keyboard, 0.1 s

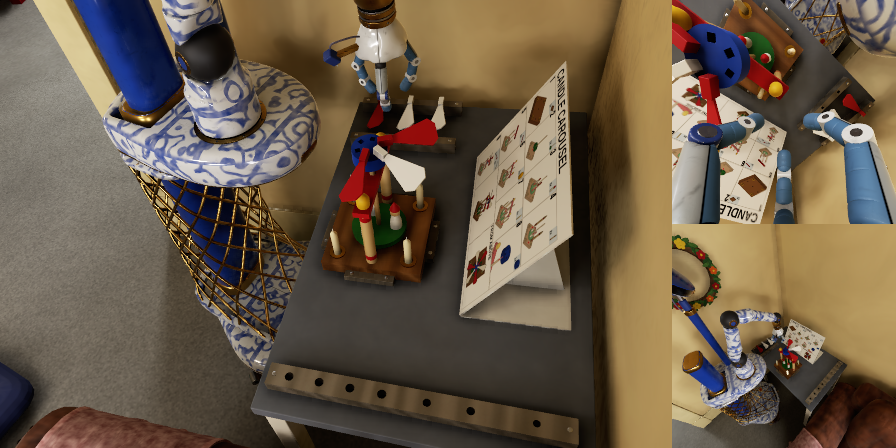R 4 618 834, 3 100 5, 12 -6 99, 51, tips 0 -34 146, 29 17 146, -29 17 147. Base. Camera 1694, -11 75 65, 99 14 0

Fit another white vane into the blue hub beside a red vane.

> d6 f10 w20 e7
